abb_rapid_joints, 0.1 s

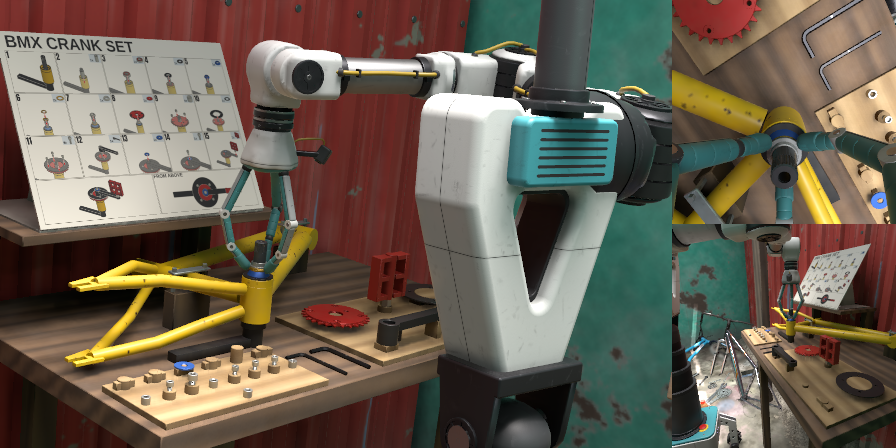R joints 101 30 -94 111 95 -88 -48, 549 -38 130, 0 0 -100, -62 78 0, 26, tips 0 -19 199, 16 10 199, -17 10 199. Torso joints 307. Base. Camera -675 800 531, 76 -61 -22, -60 -79 11
MoveAbsJ [101.0,30.4,-93.9,110.8,95.3,-87.5,-48.2], vmax, fine, tool0;
g_MoveTo 25.7;
Set_thumb [0.0,-18.6,199.1];
Set_index [16.3,9.8,199.5];
Set_middle [-17.3,10.3,199.0];
Set_torso [306.8];
Set_base [0.0,0.0,0.0];

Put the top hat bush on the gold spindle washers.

g_MoveTo 11.1;
Set_thumb [0.0,-16.6,198.1];
Set_index [12.3,7.7,198.5];
Set_middle [-13.3,9.3,198.0];
Set_base [0.0,0.1,0.0];
